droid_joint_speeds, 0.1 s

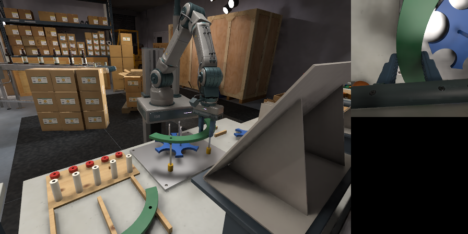R joints -23 33 -24 108 19 43 52, 544 31 155, 0 0 -100, -90 -43 0, 38. Torso joints 562. Base. Camera 1098 -338 470, -86 36 -36, 38 93 2

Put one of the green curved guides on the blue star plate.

[0.01, 0.04, 0.02, 0.02, 0.02, -0.06, -0.02, 0.75, 0.000, 0.000, 0.000, 0.00]
